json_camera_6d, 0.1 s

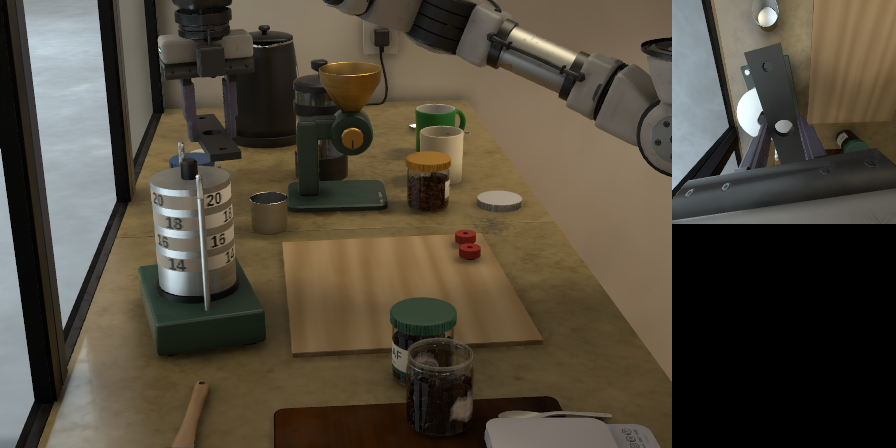R -158 -121 1342, 3 93 36, 96 -13 25, 37. Base. Camera 620, -2 -94 -35
{"arm": {"position": [-0.158, -0.121, 1.342], "rotation": [-0.276, -0.334, 0.901, 0.961, -0.126, 0.247], "gripper": 0.037}, "base": [0.000, 0.000, 0.000]}

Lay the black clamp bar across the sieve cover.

{"arm": {"position": [-0.183, -0.115, 1.337], "rotation": [-0.275, -0.339, 0.900, 0.961, -0.118, 0.249], "gripper": 0.027}, "base": [0.000, 0.000, 0.000]}
